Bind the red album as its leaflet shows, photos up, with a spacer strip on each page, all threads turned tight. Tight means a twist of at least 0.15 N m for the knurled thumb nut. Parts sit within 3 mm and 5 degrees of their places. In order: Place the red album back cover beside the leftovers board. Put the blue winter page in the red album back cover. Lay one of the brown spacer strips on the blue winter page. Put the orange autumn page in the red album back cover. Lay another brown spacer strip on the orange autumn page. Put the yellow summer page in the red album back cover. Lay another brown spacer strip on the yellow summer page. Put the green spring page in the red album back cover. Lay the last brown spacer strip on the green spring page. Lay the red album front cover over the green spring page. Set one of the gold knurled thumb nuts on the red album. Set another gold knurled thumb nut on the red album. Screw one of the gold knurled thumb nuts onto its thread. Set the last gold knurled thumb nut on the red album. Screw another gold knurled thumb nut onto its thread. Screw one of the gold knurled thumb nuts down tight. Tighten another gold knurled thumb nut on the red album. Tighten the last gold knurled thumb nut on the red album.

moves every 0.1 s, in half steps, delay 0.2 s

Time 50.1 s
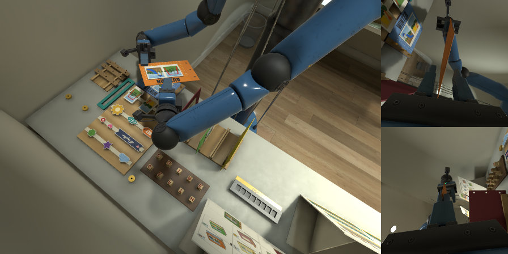C563 R469646387514472405499596471001e531624444 L493638358497528596502404528036e560593337

R498578597513556496500 L519576558447530538540
R501582606515558494500 L521580558445534540500
R498580609515558492500 L517580554443532539500
R496578611517560493500 L516578551443532539500
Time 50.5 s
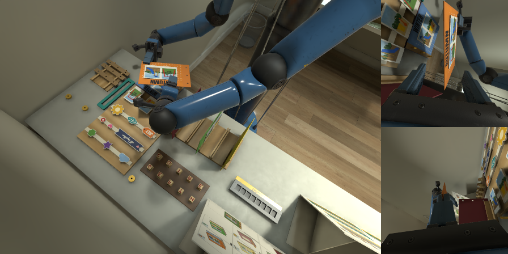C563 R468662406478480405493598482001e543625444 L496653367505560580532423555090e567604350

R495578605517560493500 L516574551445532540500
R497570577515550492500 L516570549445532540500
R498558546513538492500 L517564545447530538500
R499534520509522495500 L514548537458524532500
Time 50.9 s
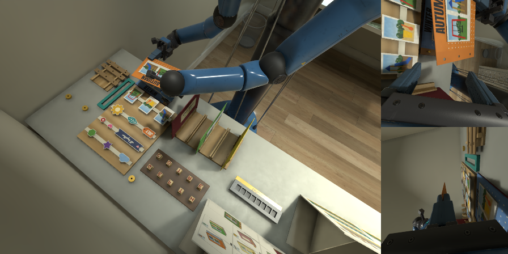C563 R467678429438494422493600497001e547625441 L499670379499589546565466567094e581615365

L510532526472516522500
L504518511486508512500
R500500500 L500506502
hold
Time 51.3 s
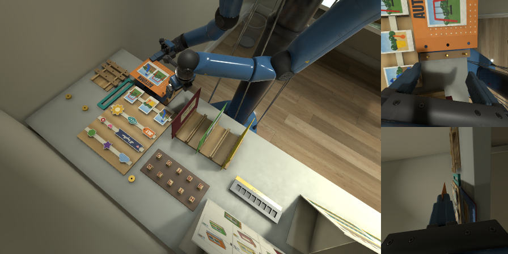C563 R467684433428499430495600503001e548624439 L502678386486596522579498561094e590619370

hold
R512500490
R523502482
R525504482
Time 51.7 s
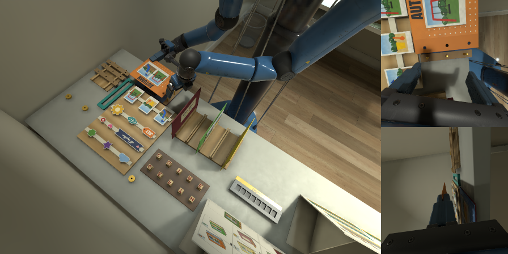C563 R467685433428499430496600503001e548624439 L502679386484597521580500560094e591619371

R519504485
R510508491 L500500500
R505510497498502500500
hold
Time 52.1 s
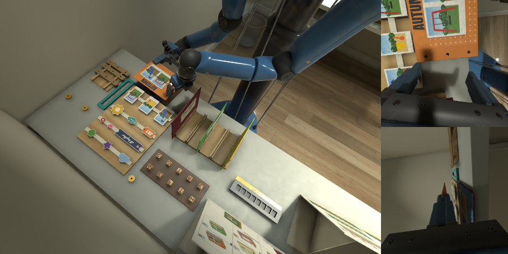C563 R472685429428499430496600504001e552624437 L502679386484597521580500560094e591619371

R500500502500500500500
hold
hold
R500502498
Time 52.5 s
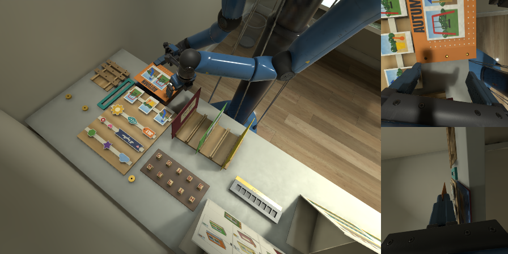C563 R472687429428499431496600503001e551624437 L502679386484597521580500560094e591619371

R498506498
R498508500500498500500
R500510502
R500512500
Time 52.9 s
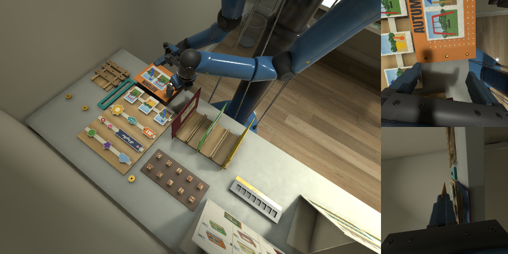C563 R472687429428499431496600503001e550624438 L502679386484597521580500560094e591619371

R500514500
R500514500503500505500
R502512500507500507500
R502506498505500505500
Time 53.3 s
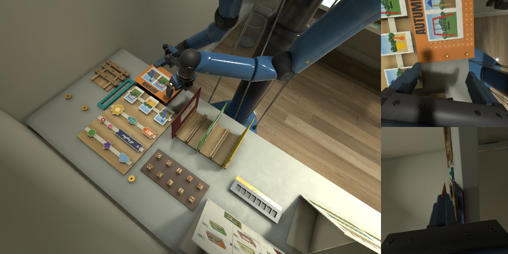C563 R472690429428499430496600503001e548624440 L502679386484597521580500560094e591619371

hold
R500500500
hold
R500500500500500500511
hold
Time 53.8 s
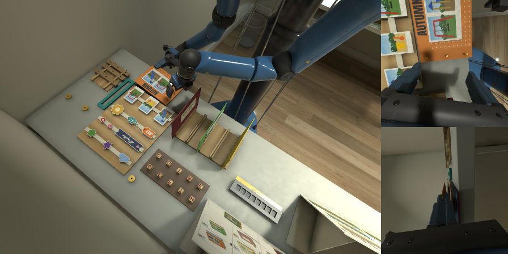C563 R472692429428499430492599506001e546625442 L502679386484597521580500560094e591619371

hold
hold
R502498502
R513500518
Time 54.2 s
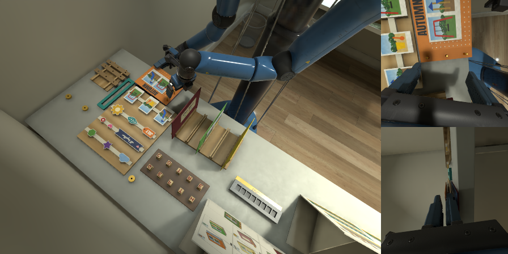C563 R472692429428499430492599506012e546625442 L502679386484597521580500560094e591619371

R527500535
R530500539
R529500535
R517498521
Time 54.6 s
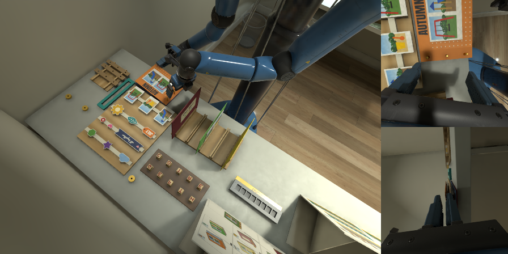C563 R476692434428499430492599506012e545625442 L502679386484597521580500560094e591619371

hold
hold
hold
R479492517506504503518 L520478489494510501460
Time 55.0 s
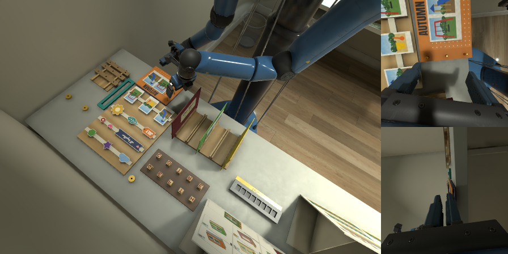C563 R479692437428499430492599506012e544625443 L502679386484597521580500560094e591619371

R454484531511508508500 L544454477488522502460
R424474528516512511500 L564434466483532503460
R402470514520516513500 L575422454481540505460
R394470491522520514500 L579422438479546507464
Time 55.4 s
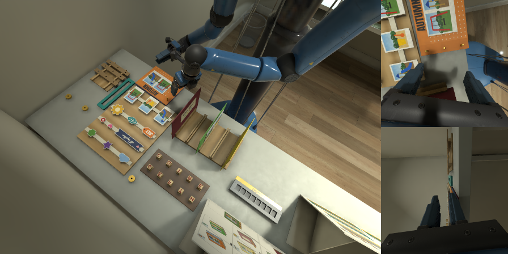C563 R469689442425500434488598514030e544625443 L510670382485598515588506548070e598622370

R391476472524524512500 L579430424477548506500
R391482462527530507500 L576442411477546506500
R393486460528534501500 L571454402477542504500
R405490464530538493500 L565468403477536502500
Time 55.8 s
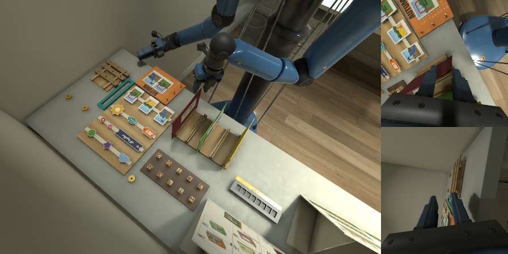C563 R444683437415504448484592535030e546625443 L527655366483598504598517514034e612624369

R413494471531540487500 L561476411478532500500
R427498474530536477500 L560482417478530498500
R440502470530530466500 L560490419478528496500
R451502467529526462500 L562494421479526494500
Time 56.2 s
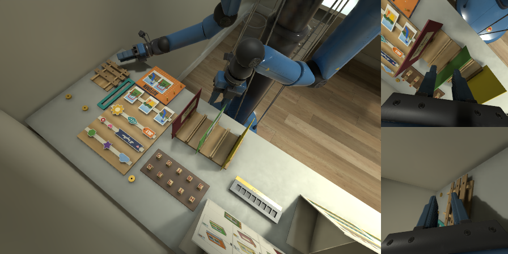C563 R425682430405522476505582557030e547625444 L541649346481598494597518486034e622625369

R464498470524520463500 L556498432481524493500
R479500470520510463500 L550504443483524491500
R488502472516504462500 L547508451486524489500
R488500472516504462500 L544508455485522491500
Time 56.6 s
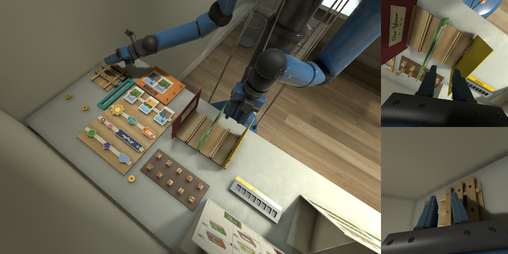C563 R417681424411546495531567567030e542625444 L552648333483597485594512468034e627624372

R487498467519500448500 L537514461485526491500
R488496462521494435500 L530522468487528490500
R489500466520492426500 L517518481493520493500
R491508478518494426500
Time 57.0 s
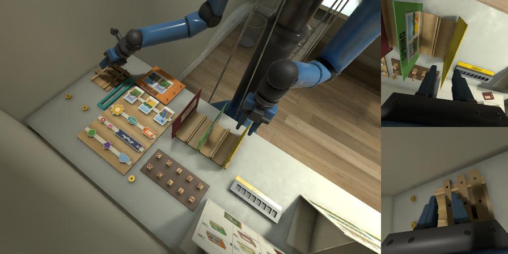C563 R414681416437578505553538576030e526623438 L561652323486596477585500447034e632624376

R495514491514496439500
R502516498511496455500
R506510503506498475500
R504500503
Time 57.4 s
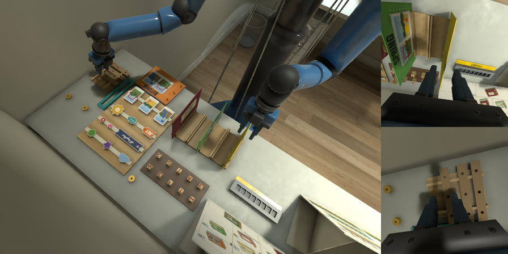C563 R413684412474596513559505581030e506615431 L562653322486596477583499445034e633624377

hold
hold
R500526500 L500520500500498500500
R500550500 L500542502500496500500
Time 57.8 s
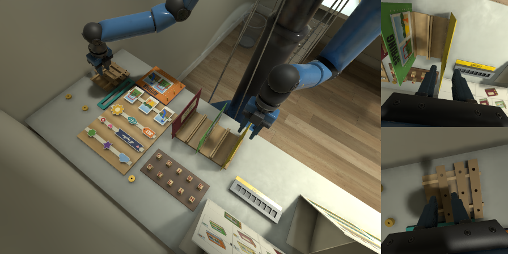C563 R414684413480597514559500581030e500612429 L562653322486596477583499445034e633624377

R502550500 L500556502
R500536500 L500558502
R500518500 L502552502
R502504500500500500470 L502542500500500500466
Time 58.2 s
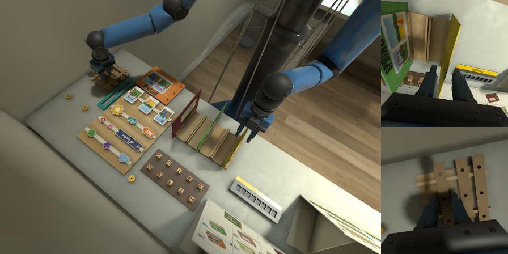C563 R414694413481597515559500581030e497610428 L562664322487596477584498446034e636623378

L502522500
L502506500
hold
hold
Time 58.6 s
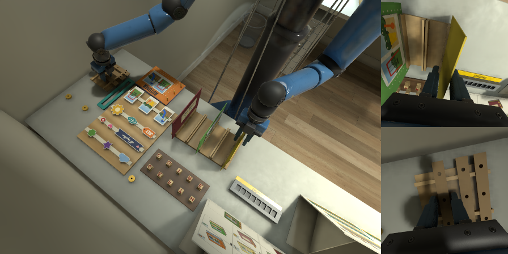C563 R414695413480597515559500581029e496610428 L562670323487596477584498446018e637623379

hold
R502496500500502500500
R506478501500504500500
R517460497500508500500
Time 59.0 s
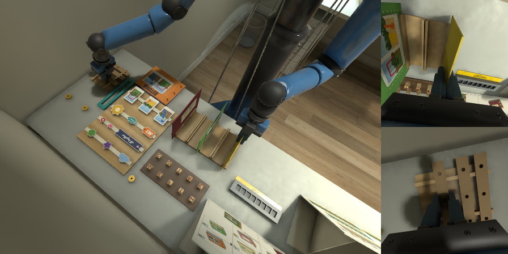C563 R414695413481597515559500581021e497610428 L562670323487596477584498446006e637623379

R548458490500528500500
R582466483500548500500
R601474480500556500500
R607482477500560500500
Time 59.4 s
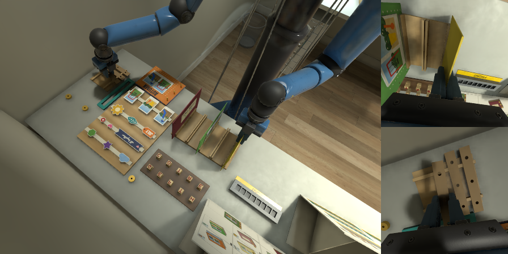C563 R421687411483597517571500571021e503614429 L562670323487596477584498446006e637623379

R609490478500562498500
R609494478500562498500
R609496476500564498500
R611498476500564498500
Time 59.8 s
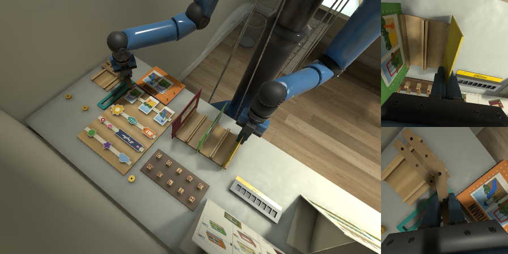C563 R445683407491597523594501533021e518620431 L562670323487596477584499446006e637623379

R611500476500562498500
R612502474498562498500
R610504474498564498500
R607506475500562498500
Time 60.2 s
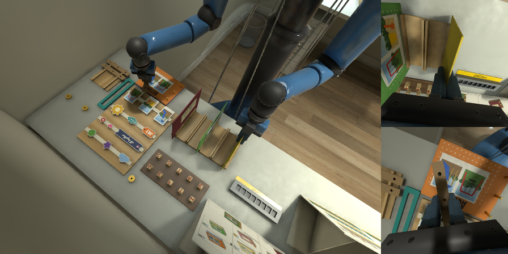C563 R469683401502597524599501487021e530623434 L562670323487596477584498446006e637623379

R595510477500554498500
R578514481500544498500
R547516487500528498500
R519516495498512500500
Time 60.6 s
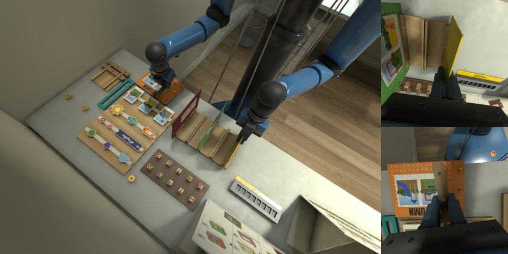C563 R492685396513597521583501444021e540625441 L562670323487596477584498446006e637623379

R504516499
R500516500
R500510500
hold
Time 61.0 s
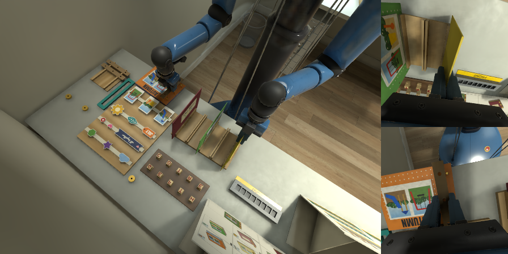C563 R494688395514597519580500439021e541625441 L562670323487596477584498446006e637623379

hold
hold
R502498498
R505500495
R507500493
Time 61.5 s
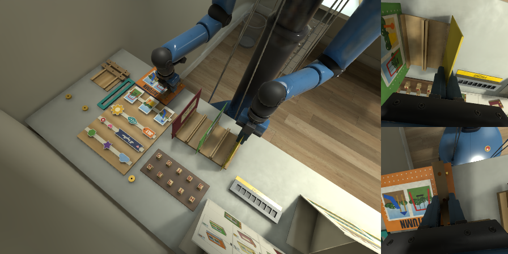C563 R495689395514597519580500440021e541625441 L562670323487596477584498446006e637623379

R509500493500500498500
R509500493
R509500493
R507502495502500500500
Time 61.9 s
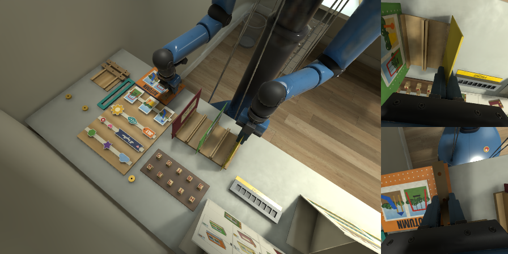C563 R496689394515597519580500440021e541625441 L562670323487596477584498446006e637623379

R503506496
R500510500
R500510500
R500512500
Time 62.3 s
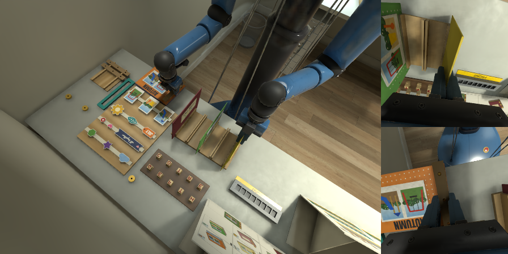C563 R497690393515597520580501440021e541625441 L562670323487596477584498446006e637623379

R500510500
R500510500
R500512500
R500500500 L500500500500500500500
